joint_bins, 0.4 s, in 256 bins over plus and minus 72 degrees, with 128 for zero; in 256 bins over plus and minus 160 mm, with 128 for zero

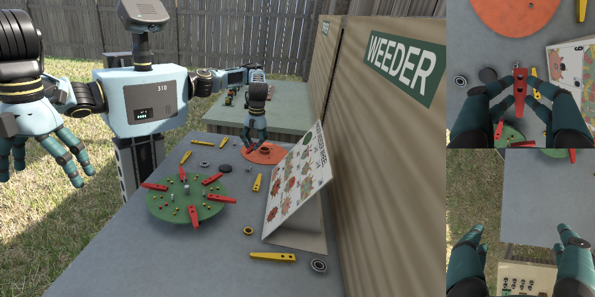R joints 135 43 -123 63 -62 105 144, 524 -357 359, 0 0 -100, 64 77 0, 112, tips 19 -66 131, 19 66 131, -19 66 131, -19 -66 131. L joints 72 97 -70 139 -87 90 68, 314 332 140, 0 1 -100, 89 45 1, 17, tips 19 16 131, 19 -17 131, -19 -17 131, -19 14 131. Torso joints 681. Base. Camera 1018 -340 619, -71 53 -46, 58 81 3

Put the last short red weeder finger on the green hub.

128 128 128 128 128 128 128 255 128 128 128 128 128 128 128 128 128 128 128 128 128 87 130 127 122 140 160 5 128 128 128 128 128 128 128 128 128 128 128 128 128 128 128 128
